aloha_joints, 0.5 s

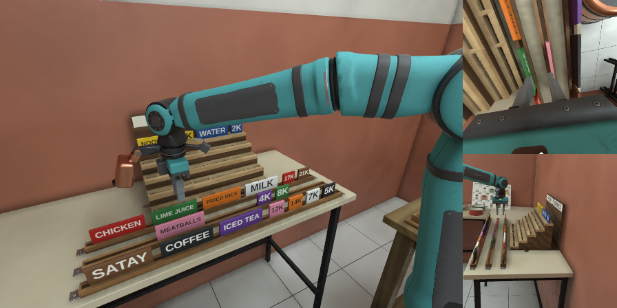R joints -55 4 99 0 77 -52, 424 521 107, 1 0 -100, -96 -29 -1, 32. Base. Camera -137 458 463, 91 -15 -40, -17 -99 -2
[-0.964, 0.071, 1.728, -0.006, 1.338, -0.902, 0.29, 0.000, 0.000, 0.000]

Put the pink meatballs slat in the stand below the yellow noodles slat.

[-1.007, 0.056, 1.811, -0.002, 1.271, -0.860, 0.29, 0.000, 0.000, 0.000]
